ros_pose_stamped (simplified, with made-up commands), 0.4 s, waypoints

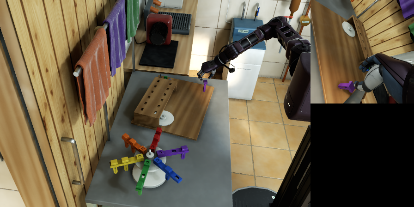R 437 -368 129, 11 -28 -95, 94 34 1, 33, tips 12 16 104, 20 62 105, 6 63 105, -8 34 56, -18 33 50. Base. Camera 510 1016 1093, 11 -76 -65, -99 -15 2
pose: {position: {x: 0.4370, y: -0.3677, z: 0.1288}, orientation: {x: 0.570, y: 0.807, z: -0.086, w: 0.127}}
gripper: {position: 0.0333}
thumb: {thumb_x: 0.0124, thumb_y: 0.0163, thumb_z: 0.1040}
index: {index_x: 0.0200, index_y: 0.0619, index_z: 0.1051}
middle: {middle_x: 0.0056, middle_y: 0.0625, middle_z: 0.1050}
ring: {ring_x: -0.0080, ring_y: 0.0342, ring_z: 0.0559}
little: {little_x: -0.0176, little_y: 0.0331, little_z: 0.0503}
base: {forward: 0.0000, left: 0.0000, turn_left: 0.000}

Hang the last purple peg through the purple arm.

pose: {position: {x: 0.4319, y: -0.3979, z: 0.1081}, orientation: {x: 0.637, y: 0.751, z: -0.112, w: 0.131}}
gripper: {position: 0.0332}
thumb: {thumb_x: 0.0125, thumb_y: 0.0161, thumb_z: 0.1041}
index: {index_x: 0.0199, index_y: 0.0618, index_z: 0.1051}
little: {little_x: -0.0174, little_y: 0.0331, little_z: 0.0504}
